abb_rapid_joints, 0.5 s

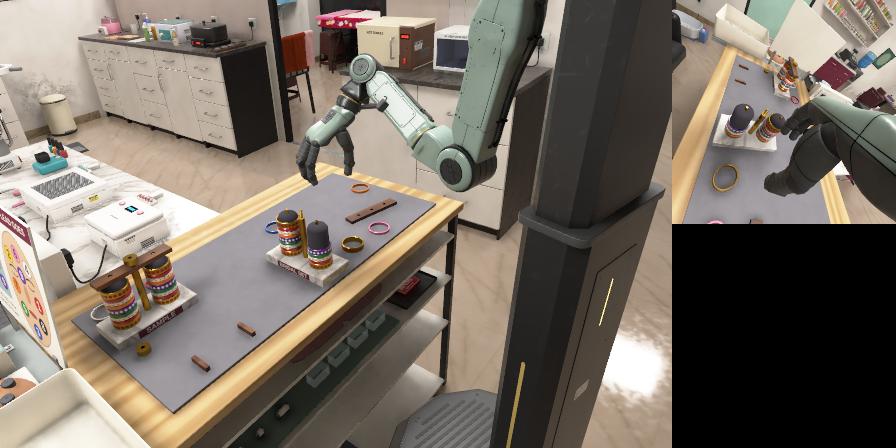R joints -2 5 117 39 -108 -59, 464 139 215, -1 1 -100, 21 98 1, 77, tips 19 8 149, 28 103 150, 5 104 150, -16 104 146. Torso joints 803. Base. Camera -454 750 723, 71 -48 -51, -59 -80 -7
MoveAbsJ [-1.8,4.5,117.4,38.5,-107.6,-58.7], vmax, fine, tool0;
g_MoveTo 76.6;
Set_thumb [19.2,8.2,148.7];
Set_index [27.6,103.3,150.0];
Set_middle [5.4,104.5,150.2];
Set_ring [-16.0,104.3,145.8];
Set_torso [802.6];
Set_base [0.0,0.0,0.0];

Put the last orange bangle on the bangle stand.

MoveAbsJ [10.2,9.2,106.3,35.5,-99.3,-59.1], vmax, fine, tool0;
g_MoveTo 77.0;
Set_thumb [19.2,8.0,148.7];
Set_index [27.6,103.3,149.9];
Set_middle [5.4,104.7,150.2];
Set_ring [-16.0,104.5,145.8];
